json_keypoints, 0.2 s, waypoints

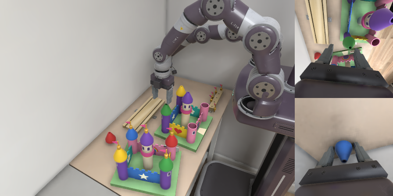R 635 -266 20, 20 -5 -98, 23 97 -1, 64. L 441 179 220, -1 1 -100, -99 16 1, 65. Base. Camera 136 882 784, 39 -71 -59, -89 -46 -3
{"right": {"points": [611.3, -260.0, 137.8, 625.3, -307.3, 20.6, 644.8, -225.4, 20.2]}, "left": {"points": [442.0, 177.9, 339.9, 399.3, 185.5, 220.3, 482.7, 171.7, 219.5]}, "base": [0.0, 0.0, 0.000]}

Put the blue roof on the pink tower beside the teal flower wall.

{"right": {"points": [611.3, -260.2, 137.6, 627.4, -299.3, 20.4, 643.0, -233.9, 20.0]}, "left": {"points": [442.4, 178.2, 339.8, 399.6, 185.5, 220.2, 483.0, 171.7, 219.4]}}
